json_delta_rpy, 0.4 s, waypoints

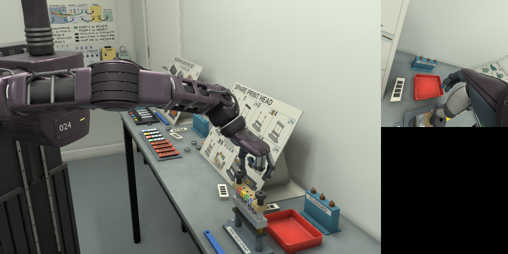R 578 113 157, 1 -2 -100, 100 4 1, 39, tips 16 11 105, 20 63 105, 5 63 105, -8 34 55, -18 33 50. Base. Camera 802 -676 559, -42 85 -33, 90 44 -3

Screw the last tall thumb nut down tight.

{"arm": {"position": {"x": -1.9, "y": -19.3, "z": -0.2}, "rotation": {"roll": 0.3, "pitch": 0.1, "yaw": 8.5}, "grip": 0.41, "thumb": {"thumb_x": -3.2, "thumb_y": 5.1, "thumb_z": -0.8}, "index": {"index_x": -0.2, "index_y": -0.1, "index_z": -0.2}, "middle": {"middle_x": 0.0, "middle_y": 0.6, "middle_z": 0.1}, "ring": {"ring_x": 0.0, "ring_y": -0.1, "ring_z": -0.2}, "little": {"little_x": 0.4, "little_y": 0.1, "little_z": -0.6}}, "base": {"forward": 0.1, "left": -0.1, "turn_left": 0.0}}
